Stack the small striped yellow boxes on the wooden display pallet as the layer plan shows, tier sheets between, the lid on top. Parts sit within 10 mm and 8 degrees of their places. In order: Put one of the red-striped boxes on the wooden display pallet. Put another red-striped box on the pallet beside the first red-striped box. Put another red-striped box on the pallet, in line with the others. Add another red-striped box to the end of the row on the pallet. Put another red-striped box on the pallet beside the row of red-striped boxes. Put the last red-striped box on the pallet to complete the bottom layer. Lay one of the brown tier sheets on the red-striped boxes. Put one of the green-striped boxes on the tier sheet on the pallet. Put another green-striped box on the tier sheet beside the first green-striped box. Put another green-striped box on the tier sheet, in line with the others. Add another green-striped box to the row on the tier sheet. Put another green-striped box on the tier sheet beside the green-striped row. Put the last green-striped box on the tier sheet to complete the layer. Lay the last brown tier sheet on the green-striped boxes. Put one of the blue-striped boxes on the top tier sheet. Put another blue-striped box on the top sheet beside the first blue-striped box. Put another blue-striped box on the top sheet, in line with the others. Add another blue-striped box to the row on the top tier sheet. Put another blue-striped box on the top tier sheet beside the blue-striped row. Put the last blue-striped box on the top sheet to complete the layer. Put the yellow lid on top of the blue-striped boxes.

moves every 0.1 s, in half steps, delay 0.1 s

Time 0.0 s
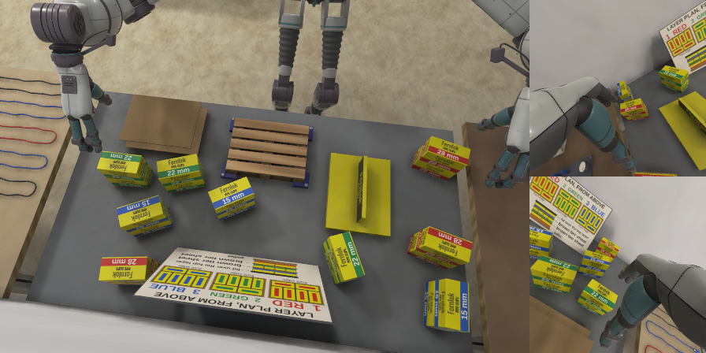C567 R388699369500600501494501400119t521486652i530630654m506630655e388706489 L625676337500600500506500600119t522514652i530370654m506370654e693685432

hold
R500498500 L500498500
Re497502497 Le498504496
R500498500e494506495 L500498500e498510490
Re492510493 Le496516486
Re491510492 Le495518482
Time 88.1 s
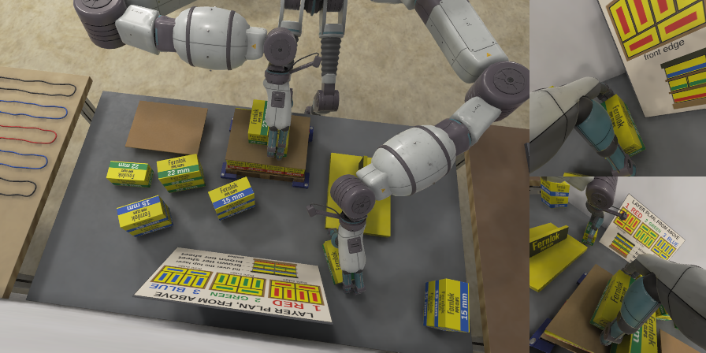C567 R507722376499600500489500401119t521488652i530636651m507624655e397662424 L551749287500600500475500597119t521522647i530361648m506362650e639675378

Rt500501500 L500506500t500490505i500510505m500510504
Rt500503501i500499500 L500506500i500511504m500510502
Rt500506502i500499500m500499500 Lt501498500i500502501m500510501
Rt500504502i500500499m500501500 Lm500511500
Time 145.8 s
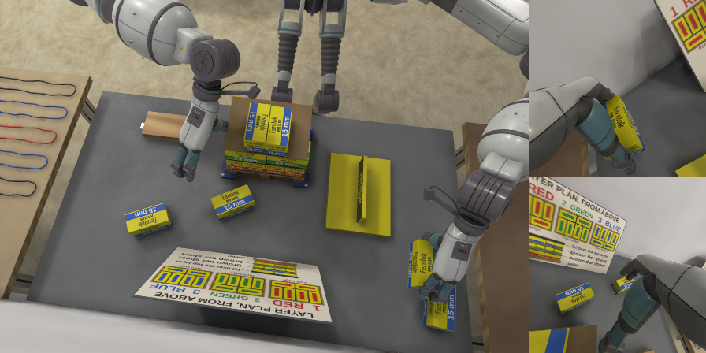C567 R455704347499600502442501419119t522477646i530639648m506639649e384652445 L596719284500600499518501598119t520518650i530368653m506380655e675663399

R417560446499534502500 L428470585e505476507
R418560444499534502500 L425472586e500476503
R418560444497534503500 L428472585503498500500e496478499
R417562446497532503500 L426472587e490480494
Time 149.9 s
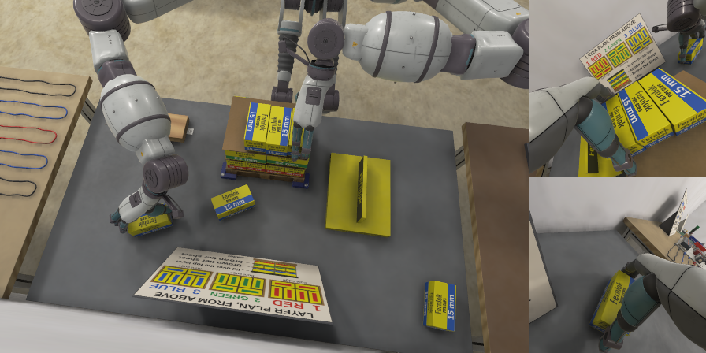C567 R411750318499600501405500468119t521480649i530635651m506631654e392667429 L522705366499600498513502599119t521523648i530366652m506378655e640644381

Rt500501500i500497501m500489501 Lt500497500m500499500
Rm500490501 Lt500498499i500498498m500498500
Rt500511503i500495501m500499500 Lt497501497i500494496m500491499
Rt500523506i499487503m500496500 L501498498t498506495i500493495m500486495
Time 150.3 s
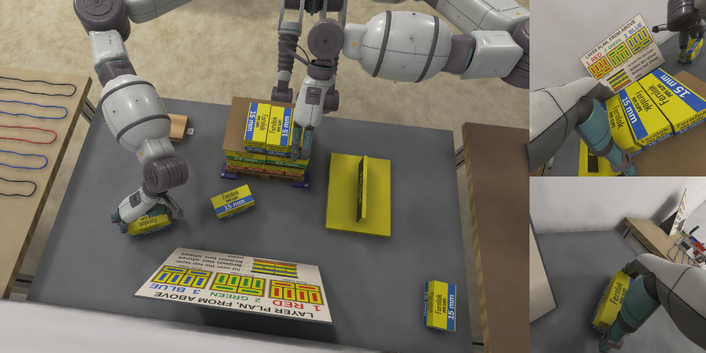C567 R411750318499600501405499468119t521480649i530633652m506623654e392667429 L522705367499600498513502599119t522523647i530365651m506375655e640644381

Rt500533507i499481505m500491501 L500484500t500511494i500499499
Rt501535506i499480505m500488501 L502466501t502505498i500505502m500495496
Rt501532506m500487501 L504446495t501502499i500501501m500497498
L512436486t500495503e515466516
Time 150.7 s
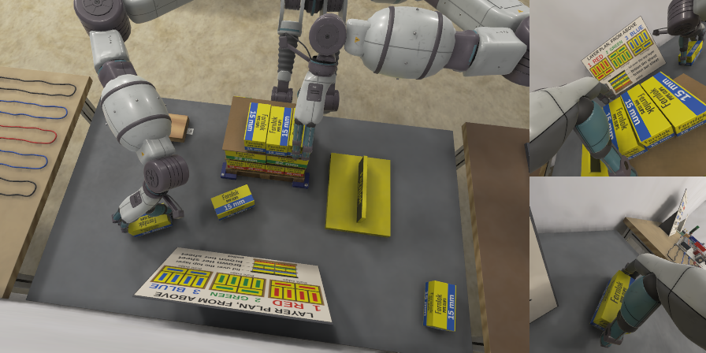C567 R411750318499600501405500468119t521486651i530630653m506624655e392667429 L522700367499600498513502599119t521531642i530363649m506362650e641643382

R502496504500498500500 L526444470t500495503i500498499
R506484508500496500500 L538464454t500495503
R517460515500490500500 L555494437501502498500t500496501i500502500m500501500
R528436522501486498500e482474530 L567516423t500492502i500506502m500503501e565528526
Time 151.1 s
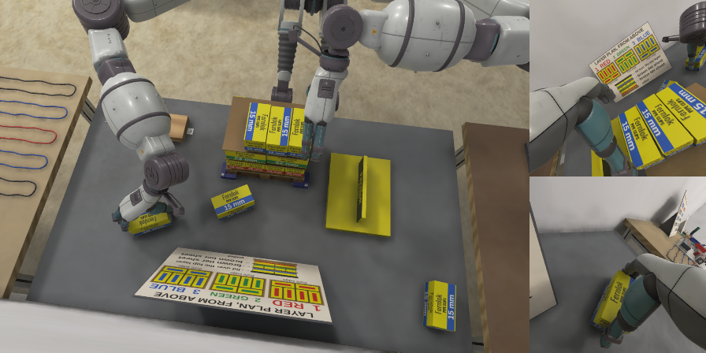C567 R412748319499600501406499466119t521485651i530630653m506624655e392667430 L528690360499600499513502599119t521525646i530361648m506361649e646639385

R539422534501480498500e478468537 L574530419500502500500t500498501i500499500m501500500e570532530
R548420545500474500500e477472541 L575534417m500499499
R553422552500472500500e475476547 L575536417500502500500m500498500
R556422554501470498500e476476545 L575538414m500499500
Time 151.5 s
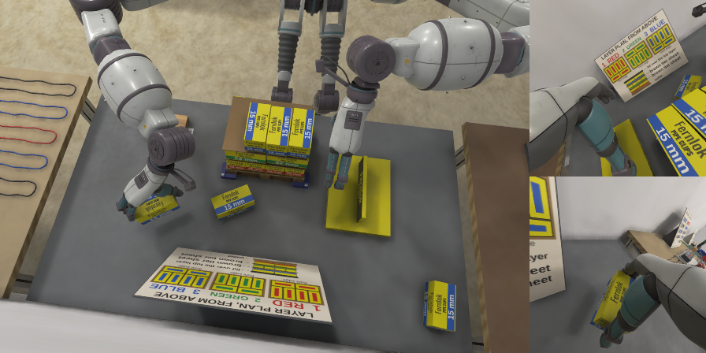C567 R422731328499600500414499449119t521485651i530630653m506624655e386661440 L545697341500600500515500599119t521522647i530361649m506361649e662647392

R559422554501468498500e479480545 L575538414500502500500
R560420553501468498500e481480542 L577538416
R560422556501468498500e487480536 L577538416499502502500
R560422556503468497500e488478535 L575536414
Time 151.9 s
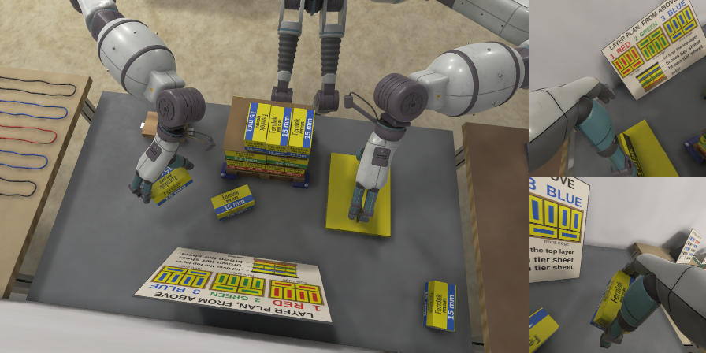C567 R434715339499600500427499431119t521485651i530630653m506624655e382656449 L560705323500600500517500599119t521522647i530361649m506360649e671653397

R560426556503468497500 L574538416497502500500
R562432557501468498500 L574536416
R565444560501466498500 L574540416498502499500
R566456561503464500500 L575538414
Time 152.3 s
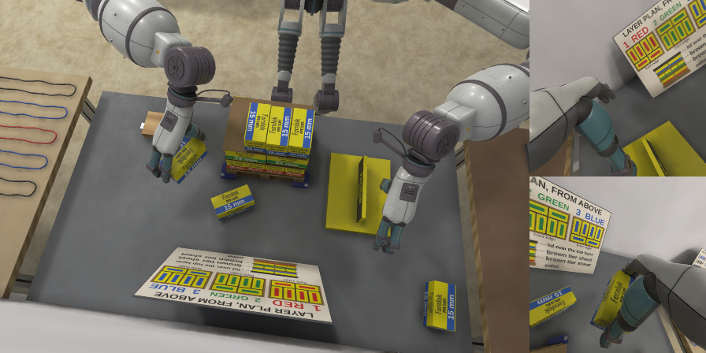C567 R447701351499600500445499417119t521485651i530630653m506624655e380654456 L576713305500600500518500598119t521522647i530361648m506360649e674659399

R569470564503462500500 L575538414499502502500e503522500
R571482565501462498500e492496525 L574536416499502502500e501514498
R571490565503464497500t500531505i500479505e493492523 L574536416
R566496561503464497500 L572536415
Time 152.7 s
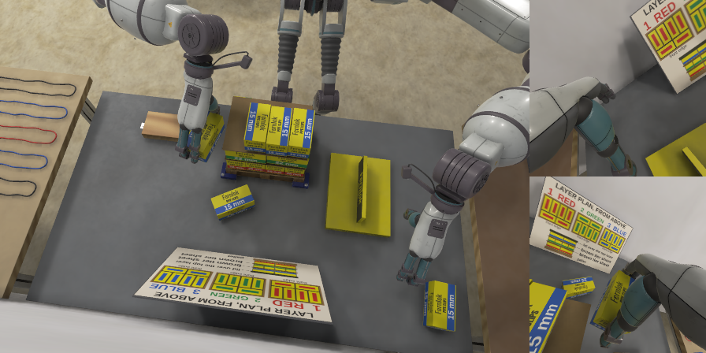C567 R461697364499600500469500405119t521486651i530630653m506624655e378653461 L592721288500600501520499598119t521522647i530361648m506360649e674663399

R557500553501470498500 L572538415498502499500
R547502541501476498500 L572538415
R532502528503482497500 L571538416
R520500517503488497500 L568536419499502502500e469520478
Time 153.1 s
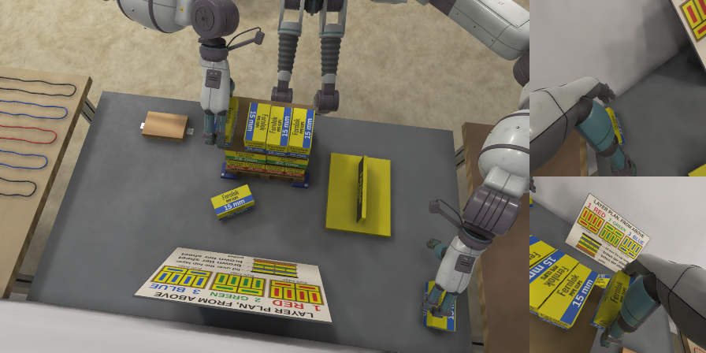C567 R471697373499600501486500401119t521486651i530630653m506624655e378653463 L607728271501600501521499598119t521522647i530361648m506360649e670669395

R509500508 L556530430
L545522443
L529518461
L518510476
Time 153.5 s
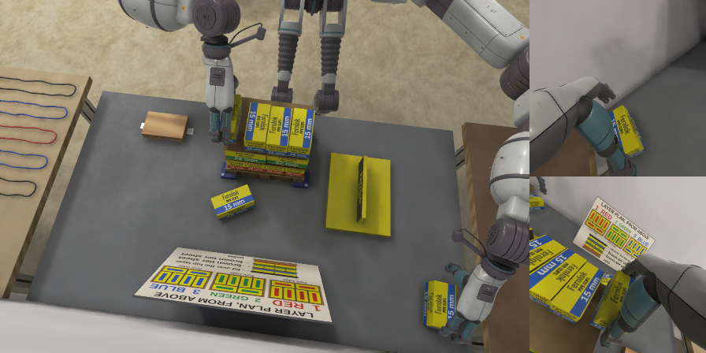C567 R472697374500600501489501401119t521486651i530631653m506624655e377653463 L617734259500600501522499598119t521522647i530361648m506360649e663672390

R500498500 L506504490
L503500497498500499500
L500498500
hold
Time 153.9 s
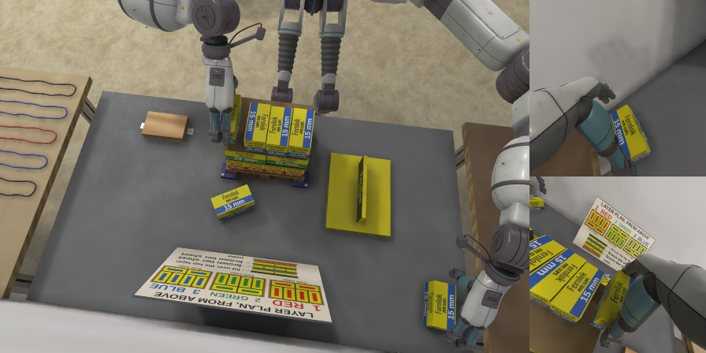C567 R472697374500600501489501401119t521486651i530631653m506624655e377653463 L618734257500600501522499598119t521522647i530361648m506360649e662673389

Rt501529505i499478505
hold
R502502501 L500504500
R504506501499500502500 L500510500
R510516501497502500500 L500522500
R518524500 L498536499
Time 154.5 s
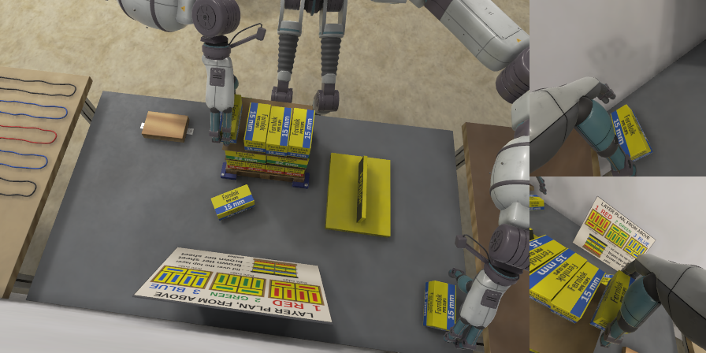C567 R472698374499600501489501401119t521486651i530630653m506624655e378654462 L618736257500600501522499598119t521522647i530361648m506360649e662674389

R521530500 L500548500
R521530497499500502500 L500554500e497520500
R515526498 L500548500e497516500
R508516499 L500532500e497512500
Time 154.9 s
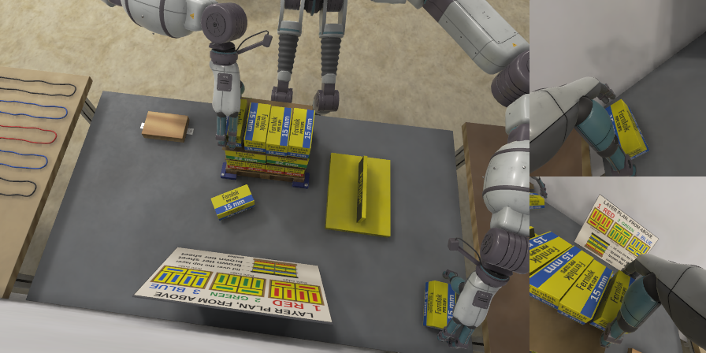C567 R476704374499600500488499401119t521486651i530630653m506624655e379654458 L618745257500600501522499598119t521522647i530361648m506360649e661678389

R502508501 L499516502
L499506502
hold
hold
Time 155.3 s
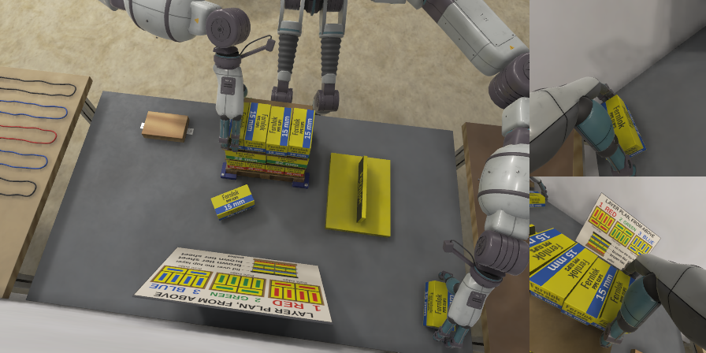C567 R477706374499600500488499401119t521486651i530630653m506624655e379655458 L618749257500600500522499598119t521522647i530361648m506360649e661679389

hold
R500502500t500514503i500489503m500493500 L500502500t500497502i500505503m500504502
Rt499500500i500499500m500499500 L500504500t500494504i500508505m500507504
R500502500t500500501i500501500m500501500 L500506500t500491505i500511505m500510505
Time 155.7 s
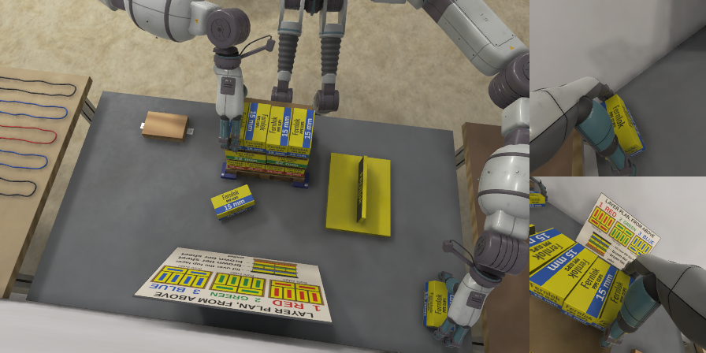C567 R477706374499600499488499401119t520484650i530631652m506624655e379655458 L618749257500600500522499598119t521520649i530365651m506364651e661679389

Rt500501501i500501500 L500506500t500490504i500511503m500511503
Ri500499500m500501500 Lt501499499i500502500m500511501
Rt501504502i500498500 Lm500511500
Rt501501500i500502497m500504500 Lt501500500i499497499m499500500
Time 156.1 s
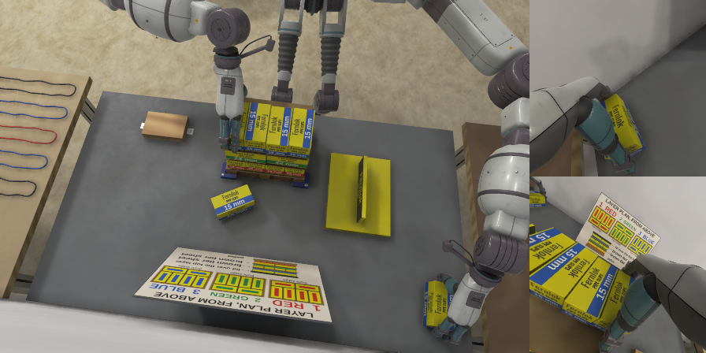C567 R477706374499600500488500401119t520480650i530634651m506627654e379655458 L618750257500600501522499598119t521518649i530369652m506377654e661680389

R500498500t501496498i500509494m500511497 Lt500487504i499505502m500501501
R500486497t501495496i499513491m500513494 Lt500474506i499513504m500505501
R500470494500500500500t501495495i500508495m500509495 Lt500466505i500519504m500511500
R500446494500498500500t500499498i500502499m500503498e504474501 Lt500471504i500520504m500512500
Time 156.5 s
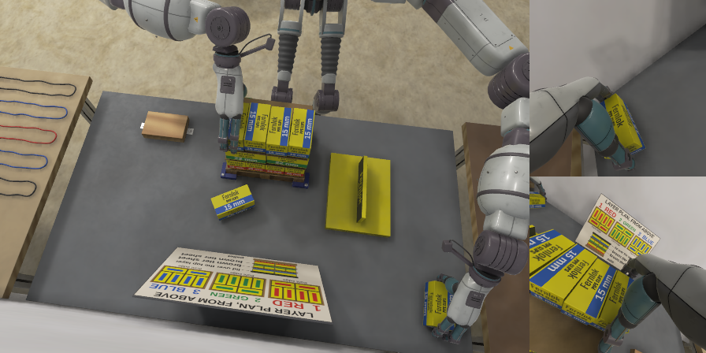C567 R477703373499600499488499401119t522475646i530645643m506640649e379654458 L618750257500600500522499598117t521511651i530370653m506376655e661680389

R500432494502494501500t500501500i500498502 L498500499t500474504
R501434490500486503500t501502501i500498502 L496492505499502502500m500513501
R500452484500478503500t500502501i500497502 L491480511499504502500
R499476480500472503500i500497502 L482460524500508500500
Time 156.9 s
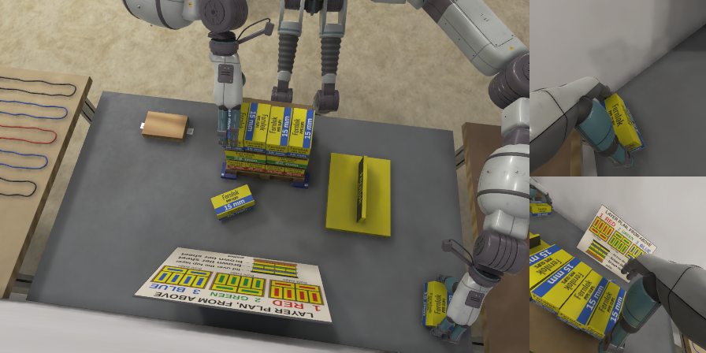C567 R477691371498600500497500400119t522476646i530643645m506640649e380650458 L617748258500600500523500597117t521511652i530371652m506376655e662679390

R497492476500466503500i500497502 L471444539500512500500
R497502476499462504500i500497502 L458438557500518500500e540466527
R498506475499460504500 L451438571500522500500
R500510473499460504500 L444440579502524501500
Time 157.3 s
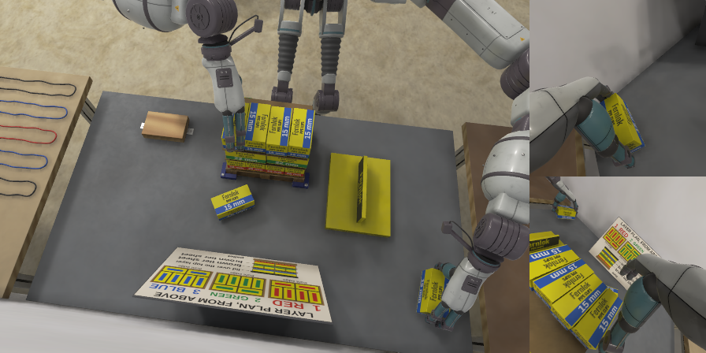C567 R476690366495600499523500403119t521477647i530639648m506640649e379651459 L609737269501600499534501594117t521511652i530370652m506375655e670673395

R498510472499460504500e500504500 L441444582502524501500t499475503
R498512472497460503500 L439444582502526501500e530476524
R497512473497460503500 L437442583503526500500e524474521
R497514473497460503500 L439438585503526500500e523474523
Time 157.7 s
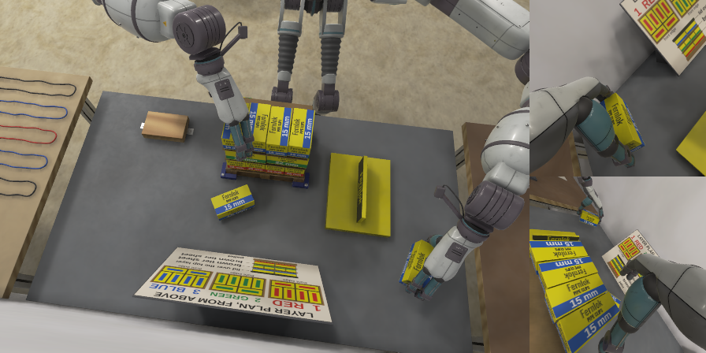C567 R476692360492600496550501413119t521477647i530639648m506640649e379652458 L597725286501600499550501587117t522510652i530370652m506375655e677669401

R498520475497460503500 L439444585503526503500e518482516
R500526473497460503500 L440444583503526503500e517478517
R497530473497460503500e505518483 L440446583504526501500
R497532473495460503500e506518481 L439440582502526501500t498477503
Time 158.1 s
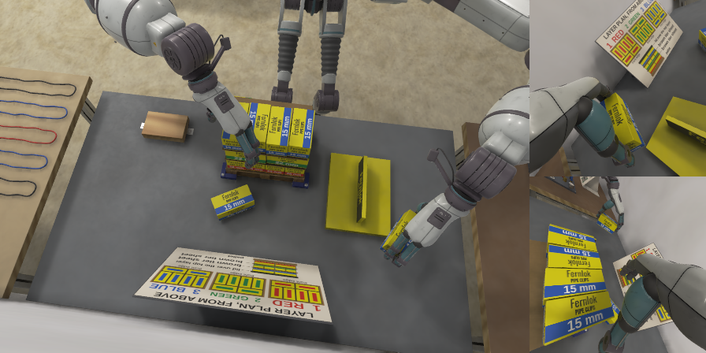C567 R476697354491599492573501432119t521477647i530639648m506640649e380654455 L585713303500600499565501576117t522510652i530370652m506375655e681664404

R496542475496460502500e505522483 L437446583503528500500
R497538473496460502500 L437440583502528501500e502476504
R497542473496460502500e508516475 L437444583503526500500
R498542475495460503500 L439440582502526501500
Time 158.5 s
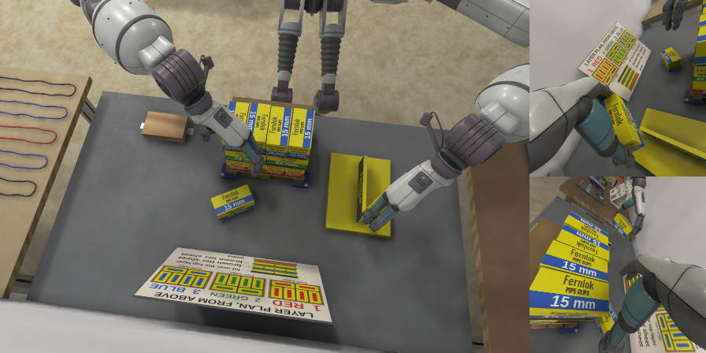C567 R475705349493599487590500456119t521477647i530639648m506640649e381657451 L572702320500600498578501563117t521510652i530370652m506375655e682660406

R496548475496460502500 L439448585504526501500e494484495
R497542470496460502500 L437442583503526500500e488472492
R497544473496460502500 L437442583503526500500e484472488
R497544473494460500500 L436440582502526501500e482472487
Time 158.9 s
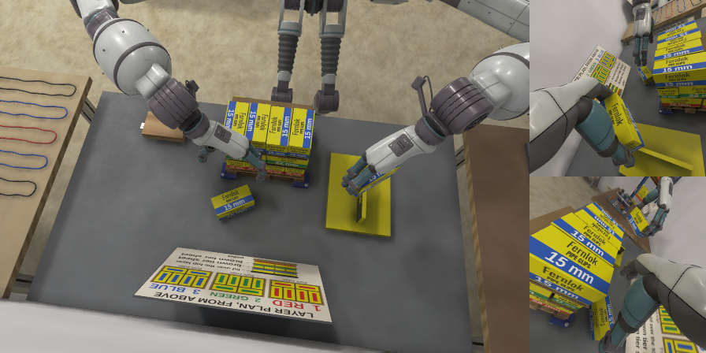C567 R475714343497598482599500483119t521477647i530639648m506640649e384662444 L560691337501600499588500547117t521510652i530370652m506375655e680656404

R497552476494460500500 L439448585502526501500
R495550472494460500500 L435454586502528501500
R497550470494462500500 L433462588503528500500t498478503i500520505
R497552473494462500500 L432472589503528500500e469484475
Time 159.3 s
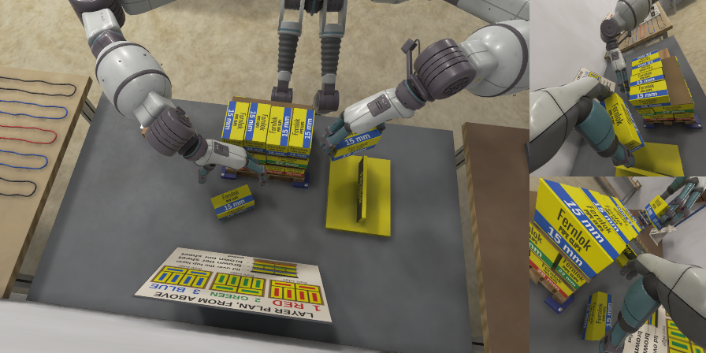C567 R474725338503598478599500512119t521477647i530639648m506640649e388668437 L547682355500600499595500530117t521510652i530370652m506375655e675652401

R497550476496462502500e526522459 L432482592503528500500e464480474
R496542478497468500500e525516463 L431490594502528501500e463486473
R497532482497474500500 L431496594502530501500e460490470
R499526489497482500500 L432510592502530501500e452498466
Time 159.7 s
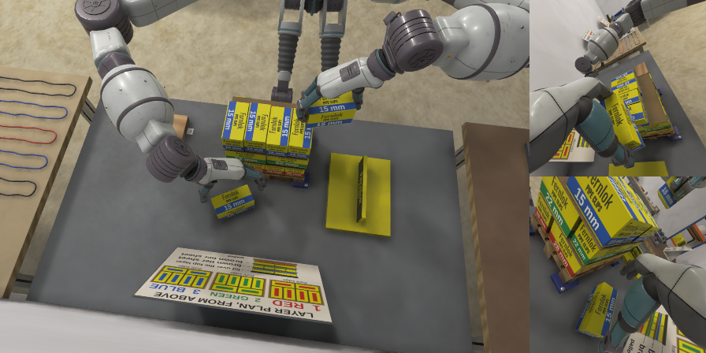C567 R474734333509597477594500535119t521477647i530639648m506640649e392672429 L533679374500600499599500510118t520510652i530369652m506375655e667649395

R498516493499490502500 L435520586502528501500e451506465
R498504496499496502500 L440536578502524501500e457512467
R501500498 L450550566503520500500e463520470
L464558551503516500500e470526476
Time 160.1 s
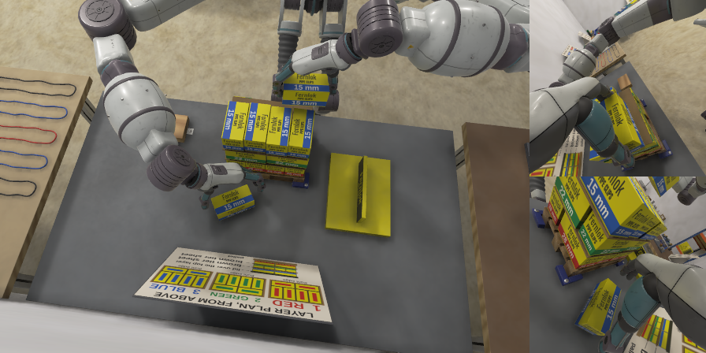C567 R474735332510597477592500540119t521477647i530639648m506640649e394673427 L521686390500600499600500493118t520510652i530369652m506375655e658650389

L475556534502510501500e482526484
R500500500 L484542521502506501500
L492526512502504501500
L498510506
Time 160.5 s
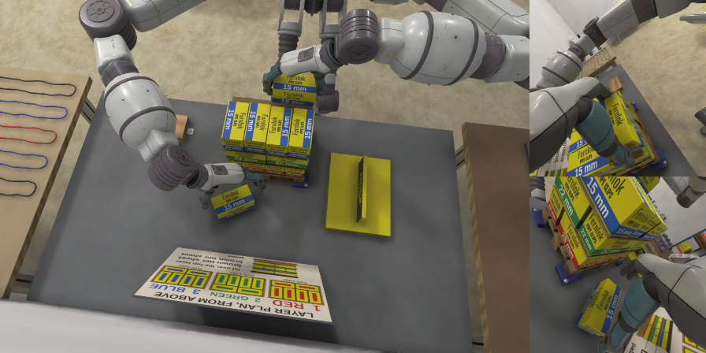C567 R474736332510597477592501540119t521477647i530639648m506640649e393674427 L517695395500600500599500488118t520510652i530369652m506375655e655654386

hold
hold
hold
R500508500 L500504497499500502500
R500516500 L502512494497500503500
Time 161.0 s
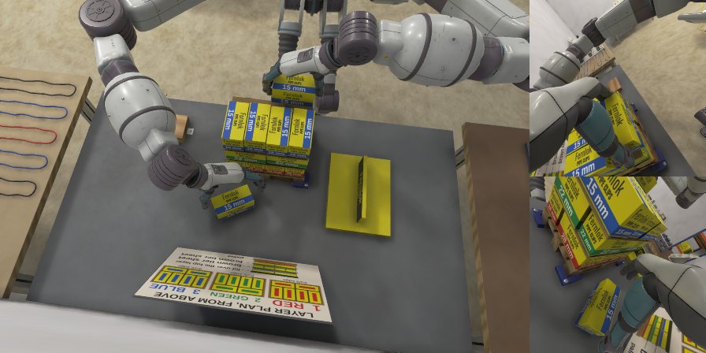C567 R474736332510597477592501540119t521477647i530639648m506640649e393674428 L517696395500600500599500487118t520510652i530369652m506375655e655655386

R500530500 L503522487496500505500t500479503i499521505m500515501
R500542500501500498500e504510495 L504528480496498505500
R500552500 L501532477
R500550500 L499530480499500502500
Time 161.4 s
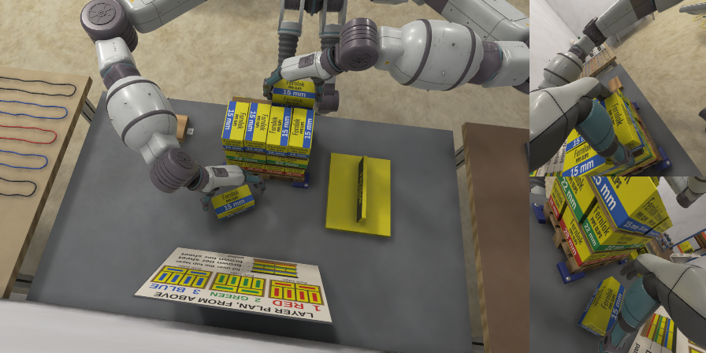C567 R474741332510597477592500540119t521477647i530639648m506640649e394675427 L518700393497600498599502487118t521510652i530369652m506375655e657658387

R499542502 L496524489
R497526500 L498512496
R500510500 L500504500
hold
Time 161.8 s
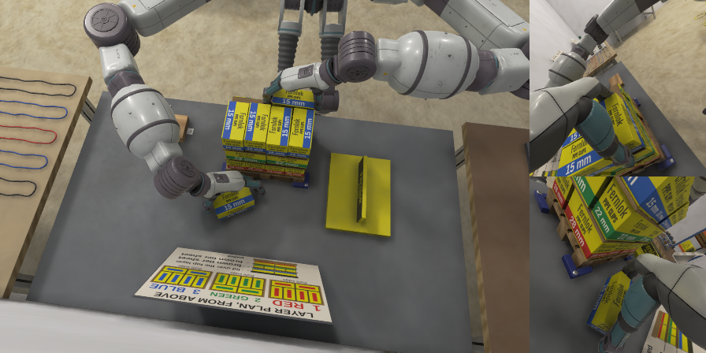C567 R474750332510597477592500540119t521477647i530639648m506640649e394679427 L517705390497600498599503487118t521510652i530369652m506375655e657662386

R502500501
hold
Rt500501500m500497501 L500500500t499484503i499516504m500511501
R500502500t500504503i500496503m500494504 L500502500t500495501i500505502m500504500
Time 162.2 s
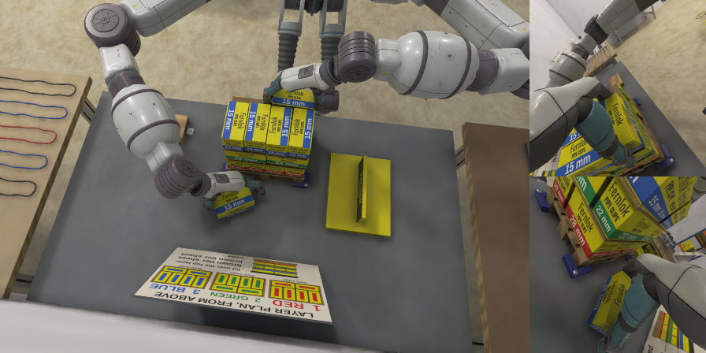C567 R474750332510597477592500540119t521478647i530639648m506639650e394679427 L517705390497600497599503487118t521511652i530369652m506375655e657662387

R500504500t500507505i500493505m500491505 Lt500499500i501500500m500499500
R500506500t500510505i500490506m500490504 Lt500499500i500501500
R500506500t500500499i500496501m500489501 Lt500501500i500502500
Ri500496501m500489500 L500502500i500501500m500500501
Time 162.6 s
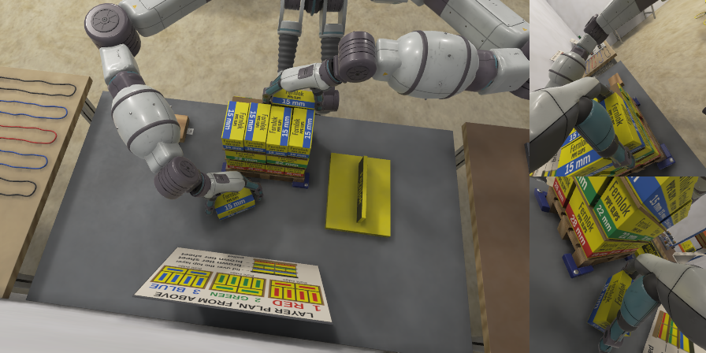C567 R474750332510597477592500540119t521479649i530635651m506627655e394679427 L518705390497600497599503487119t521513651i530366651m507372655e657662386

Rm500490500 Lt500502500i500498498m500498500
Rt500507502i500497501m500499500 Lt501504499i500493495m500494498
Rt501520505i500489503m500497500 L500498500t501510496i500487492m499489495
Rt501530507i500483505m500493501 L497486500t501512494i500488492m499490494
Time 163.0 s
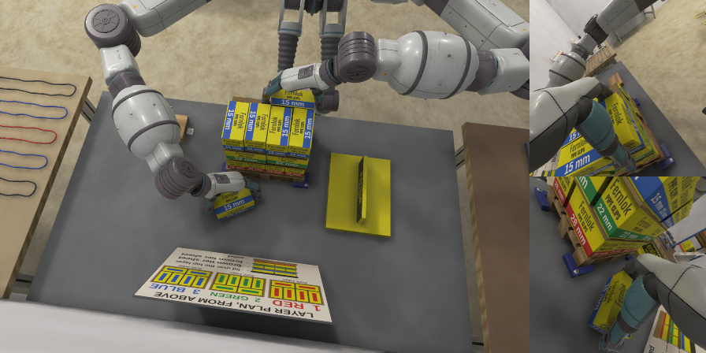C567 R474751332510597477592500540119t521484650i530631652m506623654e394679427 L518705390497600497599503487119t521519650i530359645m506365653e657662387

Rt501530505i499481504m500489501 L494470500t500505497i500495497m500495497
Rm500488501 L497444497t500499499i500500501m500499499e497468500
R502502501 L507426492i500502502e500458506
R502490501 L520424480i500503502e514466512
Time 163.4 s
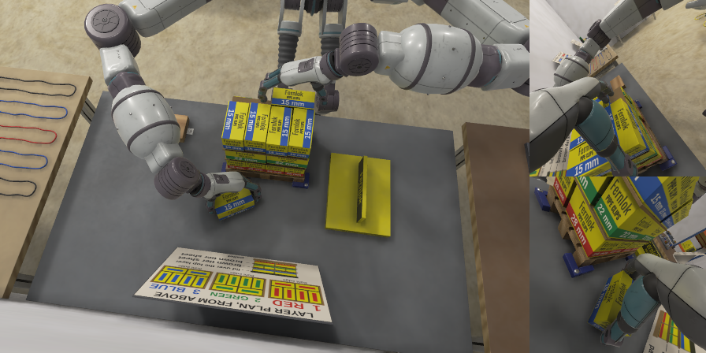C567 R474751332510597477592500540115t521489651i529628653m505622655e394679427 L517695390497600497599503487119t522524646i530354643m506360649e656656387

R503474503 L535442469i500503502e522478517
R502444504 L554466454501500498500i500503502
R501416508500502500500e489468512 L567482439i500503502
R499394510t499523503m500486500e489454512 L578496430501500498500i500503502
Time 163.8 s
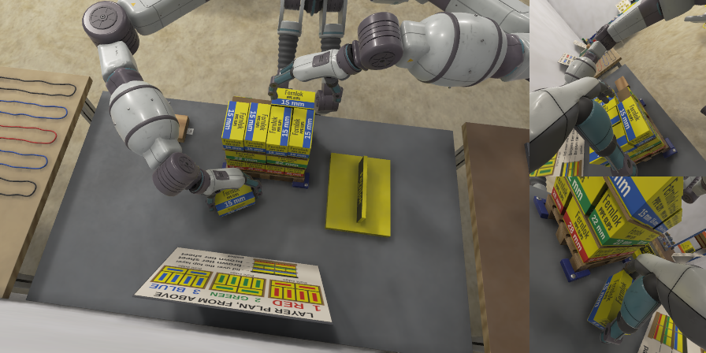C567 R474741333510597477592500539116t522490652i529630652m506624655e393676428 L527686381497600498599503487119t522523646i530358646m506360649e663655391

R502390515500502500500e491454511 L583506427i500503502
R502390515500504500500e490458515 L587514425503500497500i500503502
R502386515e492460512 L586516424
R501384517501504498500t498522503i501481505e495460509 L579528428500500497500
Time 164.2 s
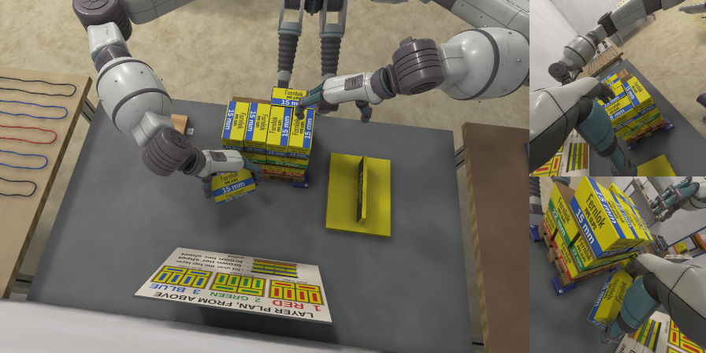C567 R474718336509597476593500537118t522490652i529631651m506625654e391666431 L545688365497600499599503487119t522523646i530361648m506360649e673660398

R503386518e498462506 L572542436
R501384517502504501500e499456507 L564558442500500497500
R501388523502504501500e498458509 L556576448
R504398532500508500500e493464517 L549588453500500497500
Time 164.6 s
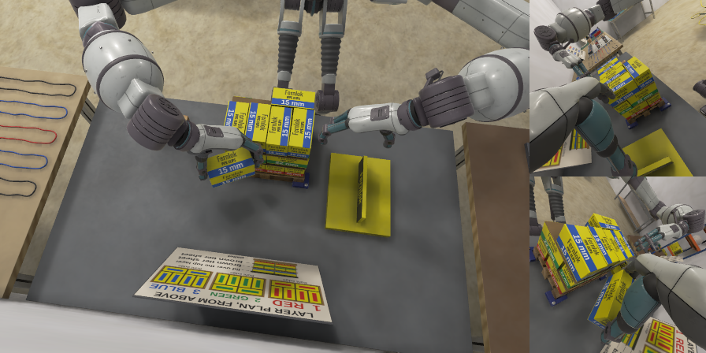C567 R474694340508597476594500535118t522490652i530632651m506625654e390658433 L559700353498600499599502487119t522523646i530361648m506360649e679667402

R504416546500510500500e484470534 L544598459
R504436565500514500500 L541596462500500497500
R507456583501518498500t497522503i500479506 L542594465
R508476600501520498500 L535578469e508526509
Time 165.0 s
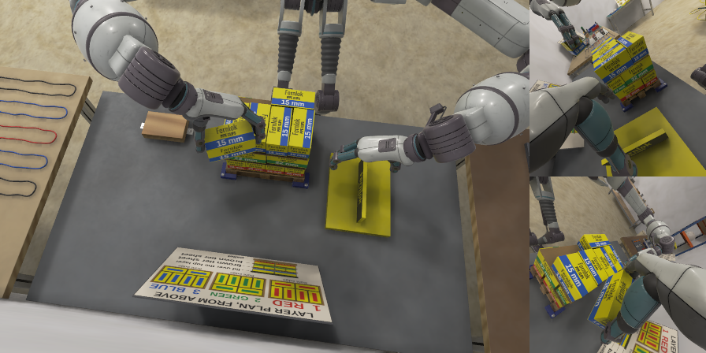C567 R476680352506597475597501525119t521490652i530633651m506625654e385654443 L568720345499600500599501487119t522523646i530361648m506360649e681676405

R507492610501522498500 L528564477
R509502617501524498500e462506595 L519542485498500499500
R509506617501524498500e464510599 L511526491
R510514613501524498500e471514594 L504510495
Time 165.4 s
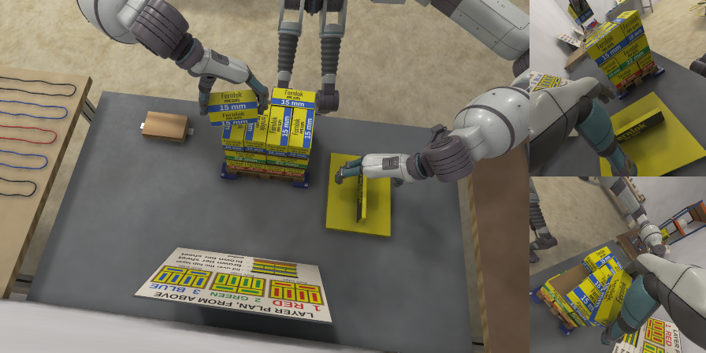C567 R477679373502597474599501510119t520489652i531634651m506625654e379655457 L572729341500600500599500487119t522523646i530361648m506360649e682679406

R508526606501522498500 L501504498
R507542592501518498500
R506554578501516498500t500522503m500485501
R505560558501512498500
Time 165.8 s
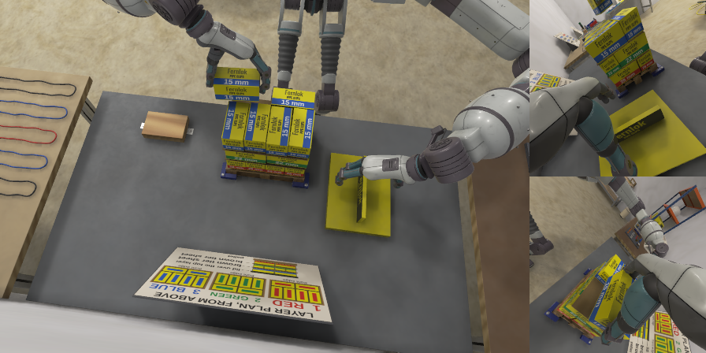C567 R479686393498597474600501495119t520489652i531634651m506625654e374659476 L572730341500600500599500487119t522523646i530361648m506360649e682679406

R504556544501508498500
R502542525500504500500
R501526514500502500500
R502512504
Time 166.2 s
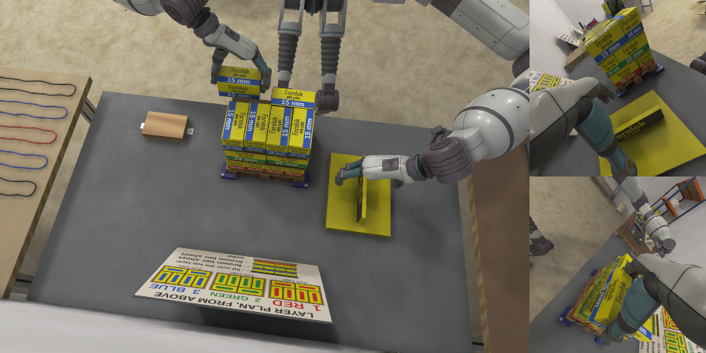C567 R479696401497597474599501489119t521489652i531634651m506625655e372664487 L572730341500600500599500487119t522523646i530361648m506360649e682679406

Rt500521503i499476506
R500500500
hold
Lt500499501i500501501m500502501
R497504497501502498500 L500506500t500496503i500504503m500506503
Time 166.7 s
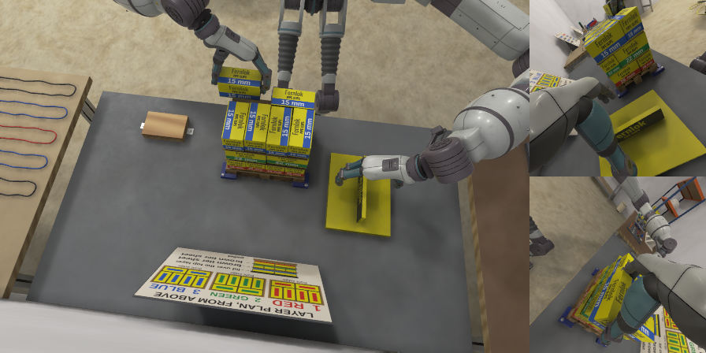C567 R480697402497597474599500489119t521489652i531633651m506624655e372664487 L572730341500600500599500487119t522523646i530361648m506360649e682679406

R495512493 L500514500t500492505i500508505m500509505
R493522486 L500528500t500490505i500510505m500510504
R494530479501502498500 L500538500t500489504i500511504m500510502
R496532478 L500546500t500489502i500511501m500510500
